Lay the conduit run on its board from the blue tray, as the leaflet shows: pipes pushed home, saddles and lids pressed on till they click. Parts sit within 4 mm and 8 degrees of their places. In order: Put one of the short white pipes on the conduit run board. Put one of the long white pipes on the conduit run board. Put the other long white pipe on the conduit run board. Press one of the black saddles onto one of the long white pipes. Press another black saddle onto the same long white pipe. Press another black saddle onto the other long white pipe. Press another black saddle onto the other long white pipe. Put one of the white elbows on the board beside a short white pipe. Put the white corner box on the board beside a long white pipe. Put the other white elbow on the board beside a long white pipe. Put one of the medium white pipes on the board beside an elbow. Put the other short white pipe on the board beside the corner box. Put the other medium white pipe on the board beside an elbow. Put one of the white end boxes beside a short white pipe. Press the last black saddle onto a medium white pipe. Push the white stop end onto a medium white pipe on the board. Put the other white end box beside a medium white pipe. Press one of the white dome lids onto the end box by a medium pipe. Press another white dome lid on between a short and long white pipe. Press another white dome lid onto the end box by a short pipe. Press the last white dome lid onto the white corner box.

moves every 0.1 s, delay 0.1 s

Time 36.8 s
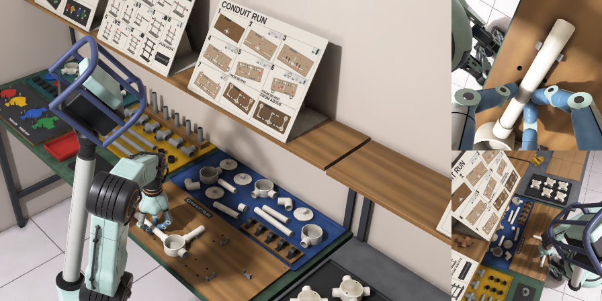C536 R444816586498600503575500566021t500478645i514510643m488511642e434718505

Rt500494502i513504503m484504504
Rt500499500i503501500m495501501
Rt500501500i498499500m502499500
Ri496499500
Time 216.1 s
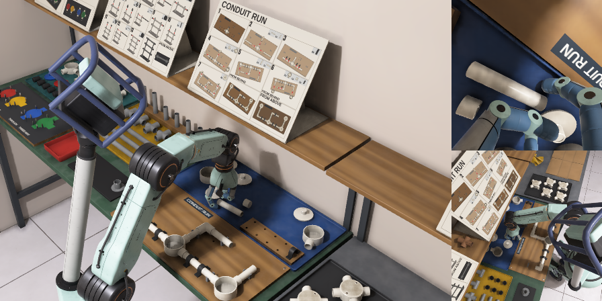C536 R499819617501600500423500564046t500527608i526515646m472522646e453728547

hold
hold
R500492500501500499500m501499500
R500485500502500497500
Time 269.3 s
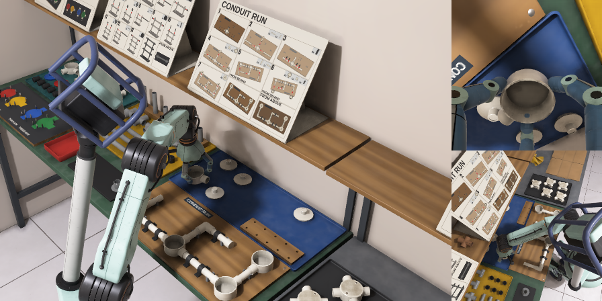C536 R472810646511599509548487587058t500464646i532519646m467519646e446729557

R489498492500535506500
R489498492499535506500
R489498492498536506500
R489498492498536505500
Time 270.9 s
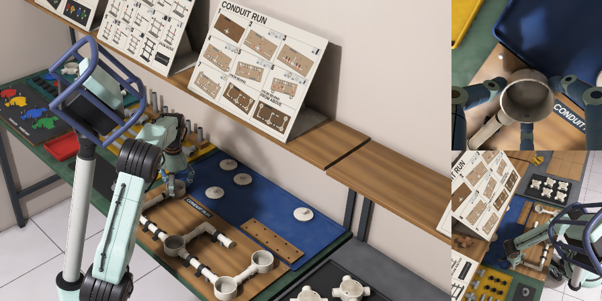C536 R457815634501600500580500440058t500464646i532519646m467519646e443726551

hold
R499500500
R497501500i461478478
R497502500
R498502500
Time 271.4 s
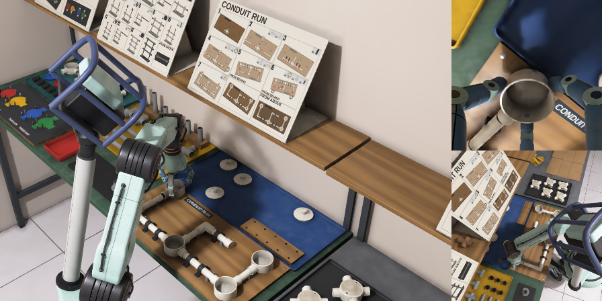C536 R456815634501600500580500441058t500465646i532519646m467519646e443726551

R499502500
R500502500
R500502499
R500502499
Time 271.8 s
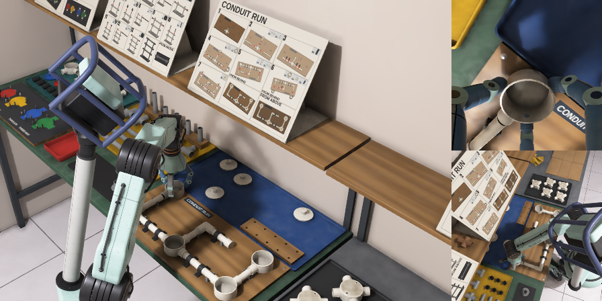C536 R456815634501600500581500441058t500465646i532520646m467519646e443726551

R500500500
R500500500500500500500
hold
R500500500
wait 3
R498500499
R496500497
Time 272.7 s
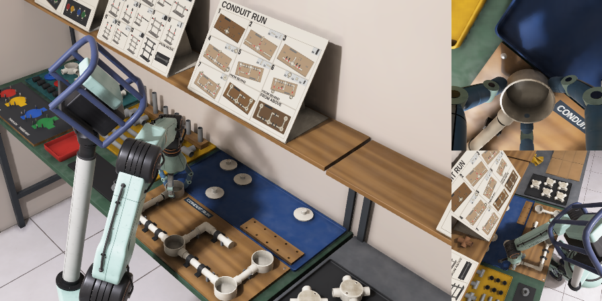C536 R456815634500600500581500441058t500465646i532520646m467519646e443726551

R496500496
R496500496
R496500496
R496500496
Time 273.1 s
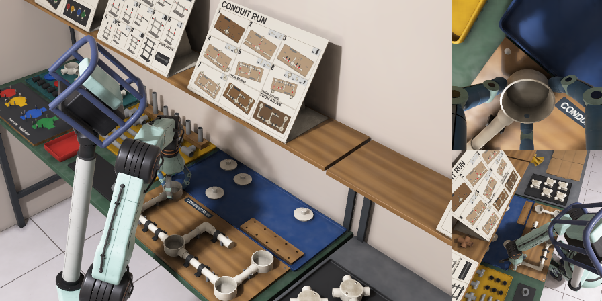C536 R454815632500600501581500441058t500465646i532520646m467519646e442725550

R496500496
R496500496
R496500496
R496500497
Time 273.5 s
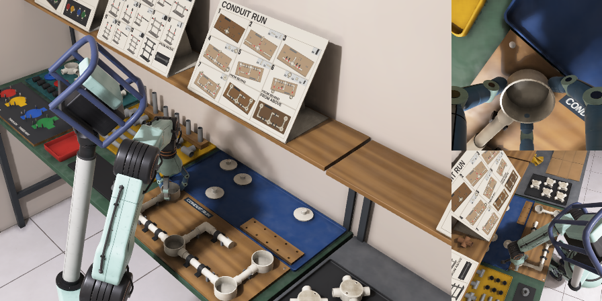C536 R452815631500600501580500441058t500465646i532520646m467519646e442725548

R498500498
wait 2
R500500500
hold
Rm540478477
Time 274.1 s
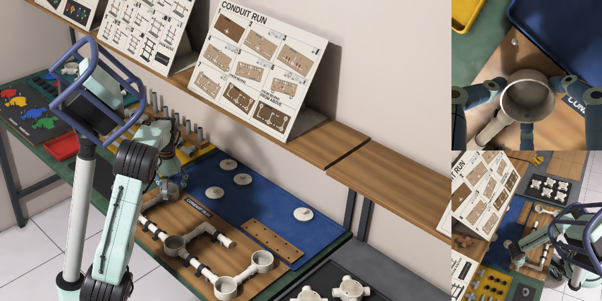C536 R452815630500600501580500441058t500465646i532520646m467519646e442724547

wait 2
Rt500517494i477486491m524486490
Rt500502500i497499500m503498500
Rt500498500i501501500m498501500
Rt500497500i503502500m497502500
Rt500491500i507504500m493504500
Rt500489500i509504500m492505500
Rt500492500i506503500m494503500
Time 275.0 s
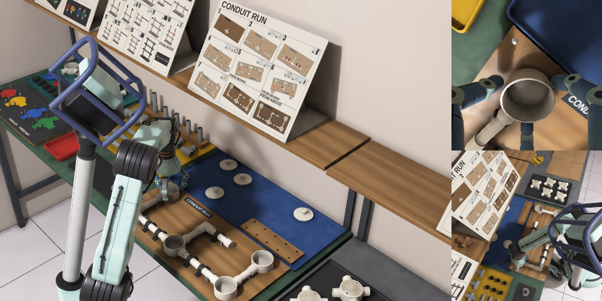C536 R452815630500600500580500441071t500457646i537523647m462522646e442724547

Ri503501500m498501500
Rt500500501
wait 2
R499490499t500511500i491494500m509494500
R500480499t500512500i490494500m510494500
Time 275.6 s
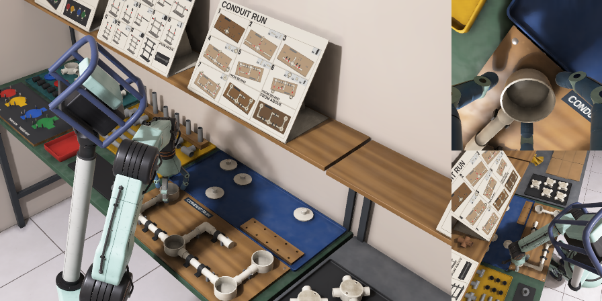C536 R452815630500600500581500441079t500453647i541524647m459524646e442724547

R505478500501499500500t500512500i490494500m510494500
R512482501501499499500t500513500i489494500m510494500
R524489502502499498500t500513500i489494500m510494500
R536496504503498496500t500511500i489494500m510494500
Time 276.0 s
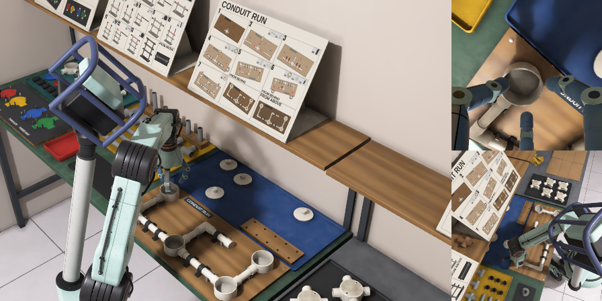C536 R454807630501600501581500441053t500467647i531518647m470518647e441723545

R546503505504497495500i495497500m505498500
R551506505504496495500i495497500m505498500
R552507505504496494500t500503499i497498499m503498499
R548507505504497494500t500507497i492495497m508495497
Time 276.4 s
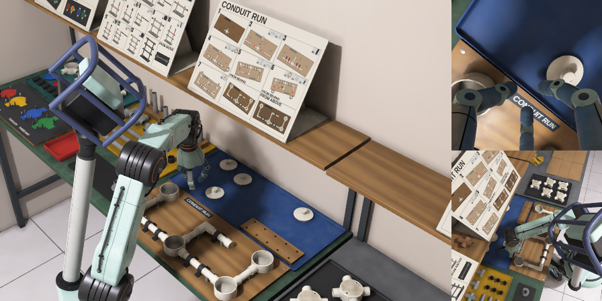C536 R476807632507599508584498446031t500478647i521512647m479513647e445725546

R537506504503498496500t500500499i499499500m501499500
R525504502503498497500t500498501m500500501
R512502501
hold
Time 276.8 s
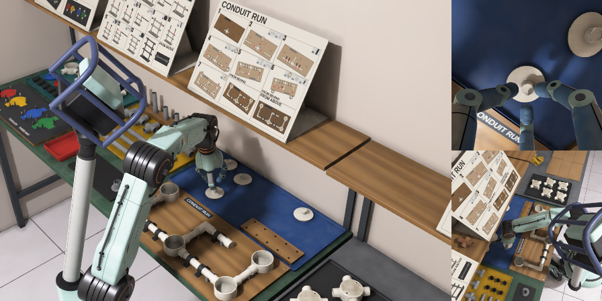C536 R490810634512598512586496448026t500479646i518510646m482511646e448727548

R500500500500500499500
hold
hold
R500502500497500503500
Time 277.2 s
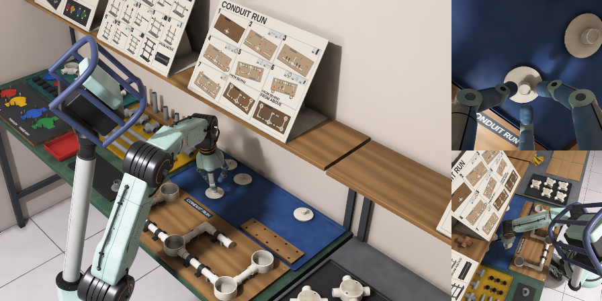C536 R490810634513598513586495448027t500478647i518510647m481511647e448727548

R501505501493500507500
R502509502492500508500
R502512501493500508500
R501513500495500505500
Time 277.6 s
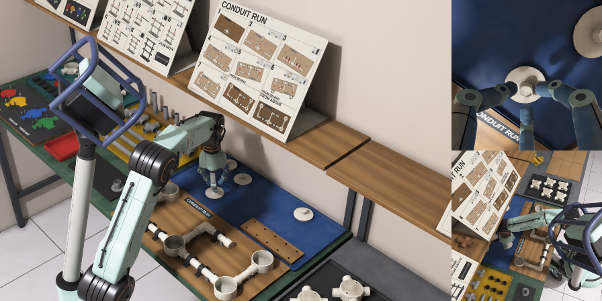C536 R491812634504600503586498449027t500478647i519510647m481511647e451730554

R500514500
R500509500
hold
hold
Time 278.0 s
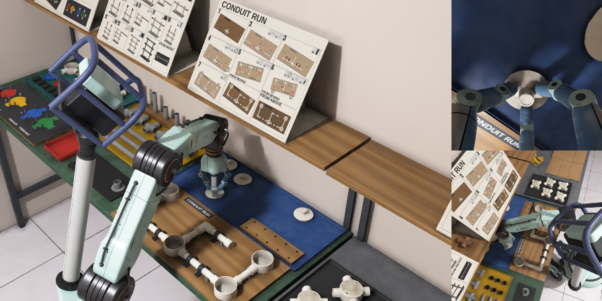C536 R491817634501600500586499449027t500478647i519510647m481511647e453733558

hold
Rt500506500i496498500m504497500
hold
Rt500506500i495498500m505497500
Rt500506500i495497500m505497500
Rt500500499i496497500m505497500
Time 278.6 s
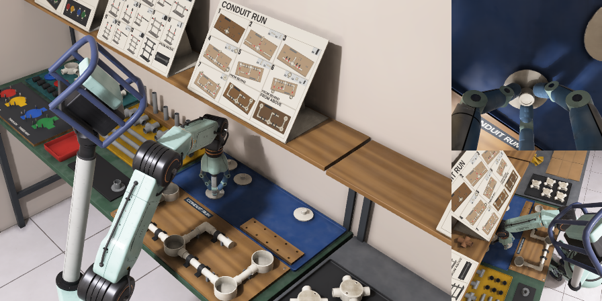C536 R491817634501600500586499449019t500483647i515509647m484509647e453733557

Rt500503499i498499499m503499499
R500501500t500515493i484491490m517490490
Rt500526485i471484478m529484478
Rt500532478i464479467m536479467
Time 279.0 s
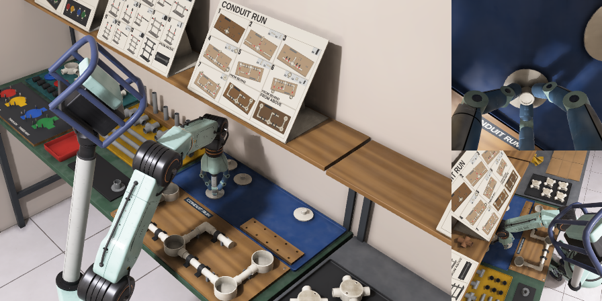C536 R491817634501600500586499449015t500485647i513508647m486508647e453733557

Ri465479468
Ri465479468
hold
Rm536478467
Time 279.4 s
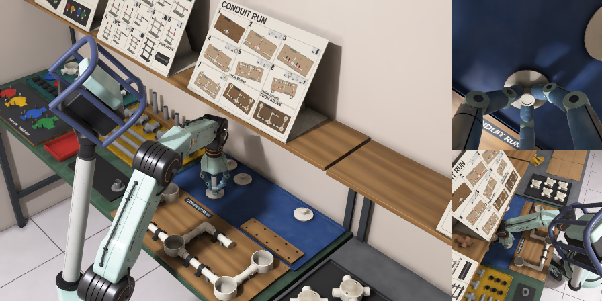C536 R491817634501600500586499449013t500487646i512508646m487508646e453733557

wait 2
R499492499503500497500
R496485499506500494500
R488484498505500495500
R480487498
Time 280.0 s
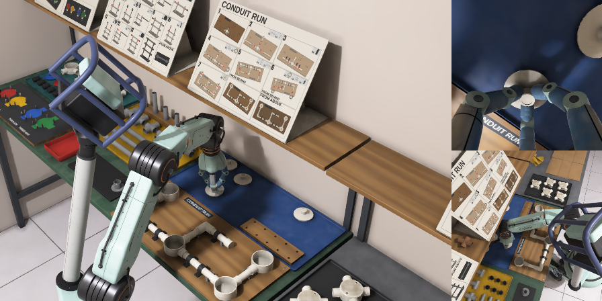C536 R489813634506600505586497449013t500487646i512508646m487508646e451730554

R469488497499500500500
R461488497498500502500
R455488496496500504500
R453489496495500505500
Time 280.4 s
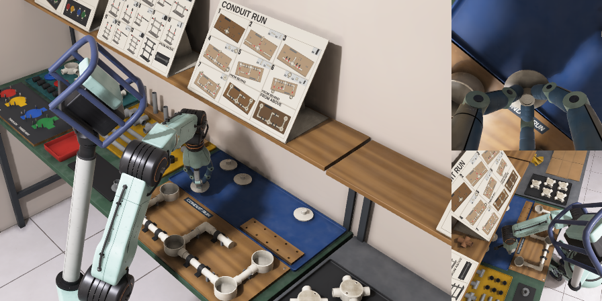C536 R475807632506600504586497449013t500487646i512508646m487508646e446726549

R455494496
R459498496498500502500
R469501497
R479502498
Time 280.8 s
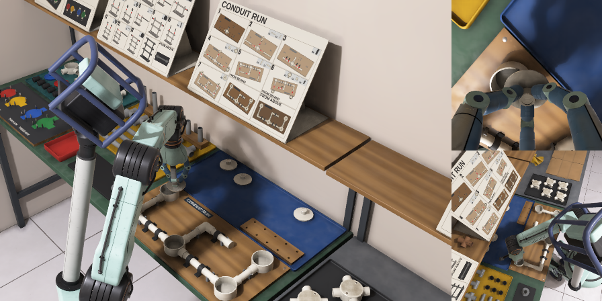C536 R456805630502600500586498449013t500487646i512508646m487508646e442724546

R489501499
Rm535477467
hold
R500500500500501501500
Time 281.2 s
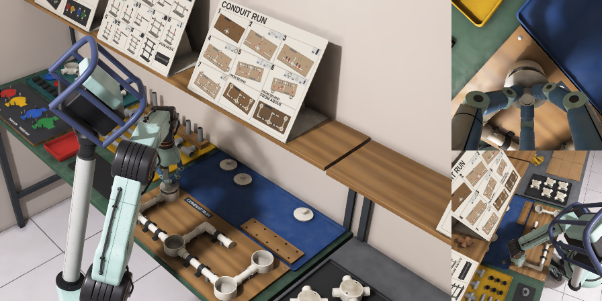C536 R452805630502600500586498449013t500487646i512508646m487508646e441723545

hold
hold
R501501500
R500503500
R499504500500499500500
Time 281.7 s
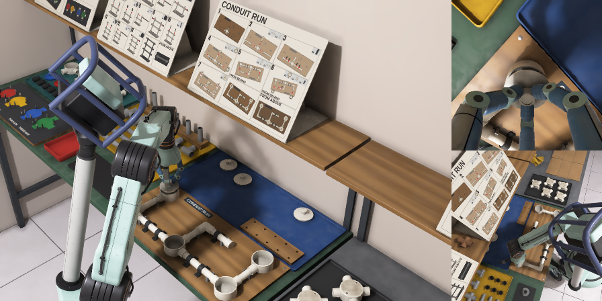C536 R452806630501600500585499448013t500487646i512508646m487508646e441723545

R499505500
R500505500
R501505501
R500505500
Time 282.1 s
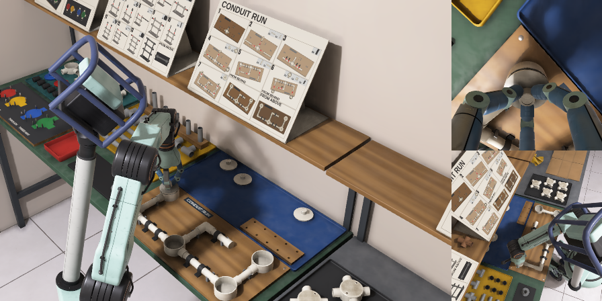C536 R452808630501600500586499449013t500487646i512508646m487508646e441724546

R500505500
R500505500
R500507500
R500509500
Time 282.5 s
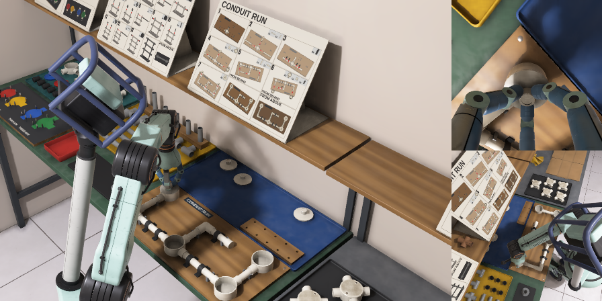C536 R452809630501600500586499449013t500487646i512507646m487508646e441724546

R500511500
R500513500m535479468
R500501501
hold
R500501500
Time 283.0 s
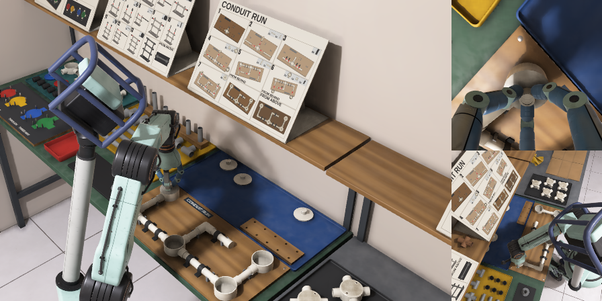C536 R452809630501600500586499449013t500487646i512507646m487508646e441724546

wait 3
Rt500528482i467481472m533480472
Rt500513493i483490490m517490490
Rt500499500i500500501m500500501
Rt500497500i502501500m498501500
Rt500496500i504502500m496502500
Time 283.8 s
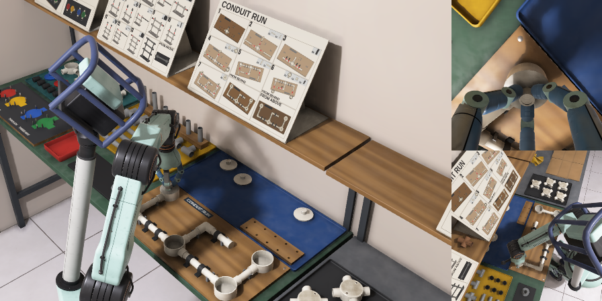C536 R452809630501600500586499449014t500485646i513507646m487509646e441724546

Rt500492500i507504500m493504500
Ri508505500m492504500
Ri508505500m492503500
Ri505503500m497501500
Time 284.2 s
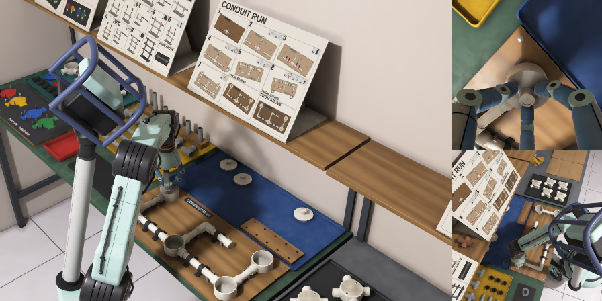C536 R452809630501600500586499449028t500478647i519511646m481512646e441724546

Ri500500501m500499500
Rm502499501
hold
Ri498499500
Rt500502500i497498500m503499500
R501494500t500503499i495498498m505497498
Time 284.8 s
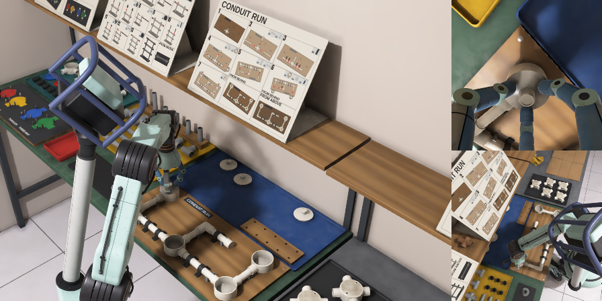C536 R452809630501600500586499449033t500476647i522512647m479512647e441724546

R501486501t500508497i490494495m511494495
R506486506501499498500t500501500i499500500m501500500
R514491512502498497500m497501501
R524498520504497496500
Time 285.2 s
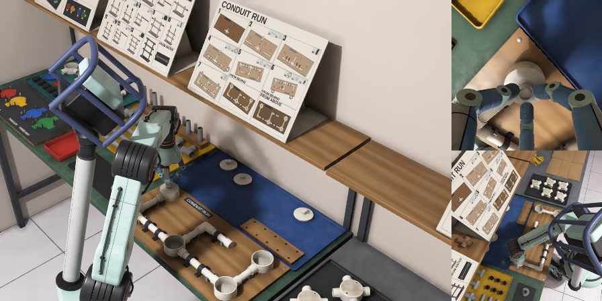C536 R453805631502600500586499449019t500481645i515509644m486508644e441724546

R531502527505495494500t500498501i502501501
R535504532507494491500
R538505534510494489500
R539505534511494487500
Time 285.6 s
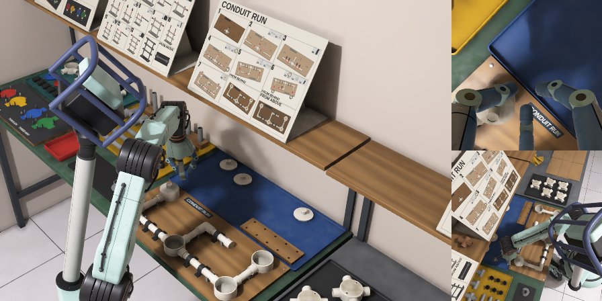C536 R464805641509599506589495454027t500478647i518511646m481510646e443727553

R541506535511494487500
R540506535509494488500
R540505535507495489500
R538505535505495491500
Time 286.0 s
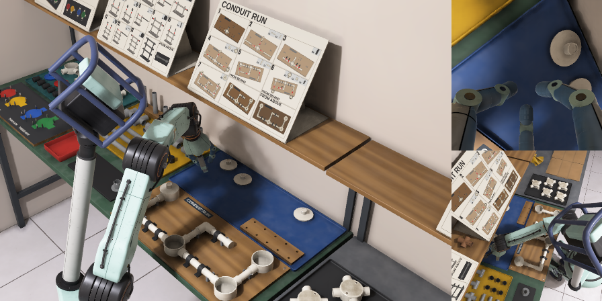C536 R481807656524595522591486461028t500478647i519511647m481511646e446731560

R537505533503495494500
R530504526501495498500
R522503519499496500500
R511501511
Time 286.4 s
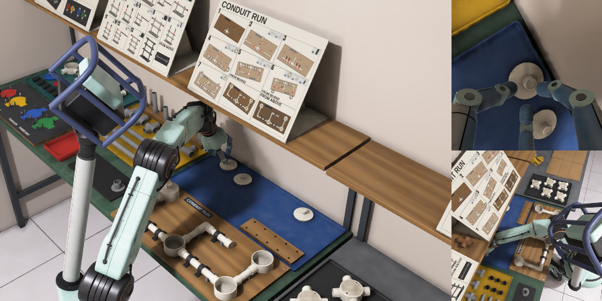C536 R499809672531591529592479467028t500478647i519511647m481511646e451741572

hold
hold
R501501500497500503500
R502502501493500507500
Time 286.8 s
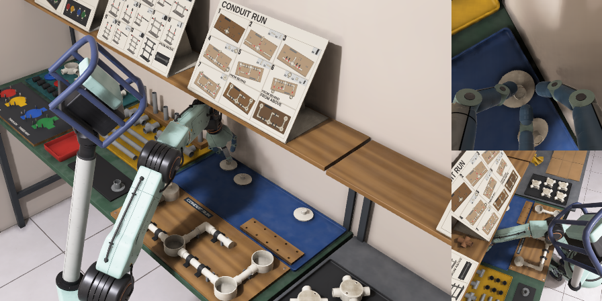C536 R502809674530591528593479469028t500478647i519511647m481511646e453745575

R502504501492500509500
R502504500491500509500
R502506500491500509500
R501510500492500509500
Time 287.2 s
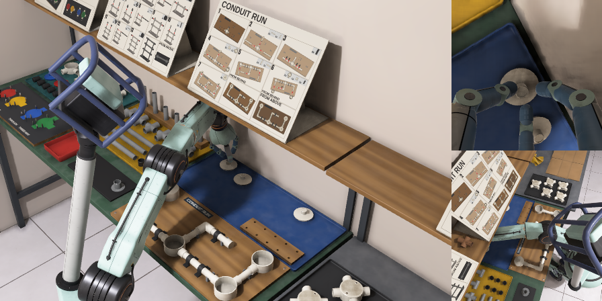C536 R502811674519597517595486471028t500478647i519511647m481511646e456755583

R500513500495500506500
R500514500
R500508499
hold
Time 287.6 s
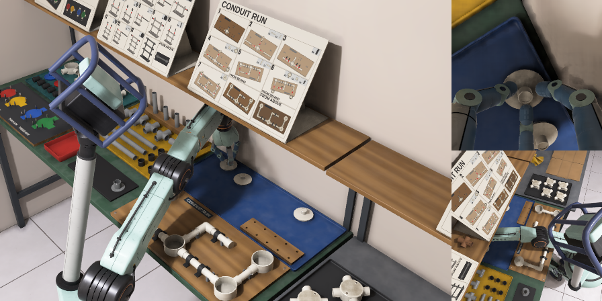C536 R502816674511599510596492472028t500478647i519511647m481511646e458767590

hold
Rt500505500i496498500m504498500
hold
Rt500505500i496497500
